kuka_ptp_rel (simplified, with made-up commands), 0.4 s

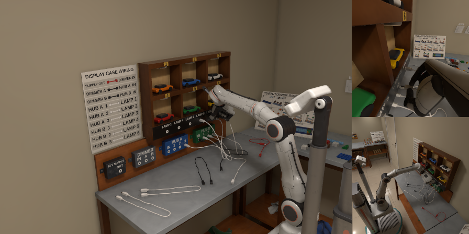R joints 8 14 71 -60 78 80, 732 -210 225, 52 -2 -85, -5 -100 0, 0, tips 24 52 154, 26 81 157, 9 65 88, -15 61 79, -31 59 72. Torso joints 290. Base. Camera -475 1135 835, 72 -62 -31, -66 -75 -4

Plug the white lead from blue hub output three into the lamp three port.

PTP_REL {A1 -0.63, A2 1.23, A3 -1.04, A4 -1.51, A5 0.19, A6 3.67}
SET_middle({middle_x 0.0, middle_y -1.1, middle_z 1.1})
